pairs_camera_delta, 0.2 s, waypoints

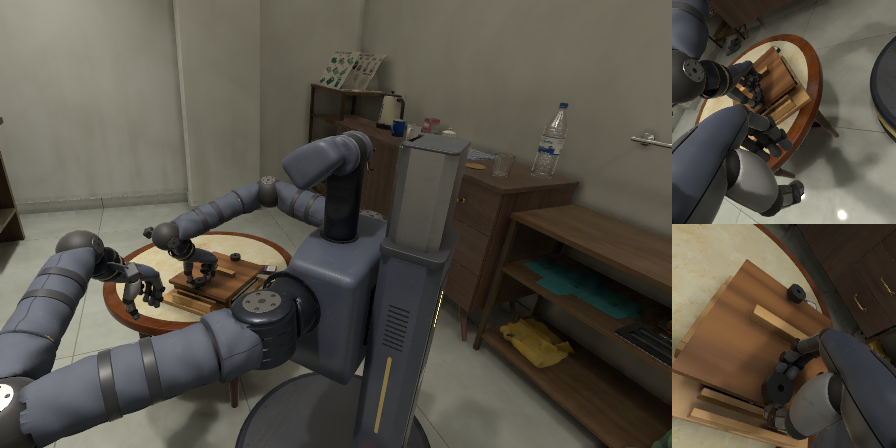R -412 172 1117, -8 91 40, 48 -32 81, 36, tips 15 21 124, 24 72 125, 7 72 125, -10 43 56, -22 42 51. L -434 191 839, -9 91 41, -36 35 -86, 36, tips 15 -21 124, 21 -72 126, 4 -72 126, -12 -73 122, -28 -75 109. Base. Camera 1199, 9 -91 -41

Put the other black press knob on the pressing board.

R: position x=+0 y=+0 z=+0 rotation rx=+2.0 ry=-20.9 rz=-9.4 grip=+6 thumb thumb_x=-1 thumb_y=-3 thumb_z=+0 index index_x=+0 index_y=+3 index_z=+0 middle middle_x=+0 middle_y=+3 middle_z=+0 ring ring_x=+0 ring_y=-2 ring_z=+6 little little_x=+1 little_y=-2 little_z=+5 | L: position x=+0 y=+0 z=+0 grip=+1 thumb thumb_x=+0 thumb_y=+0 thumb_z=+0 index index_x=+0 index_y=-1 index_z=+0 ring ring_x=+0 ring_y=+1 ring_z=+0 little little_x=+0 little_y=+0 little_z=+0 | base forward=+0 left=+0 turn_left=+0.0
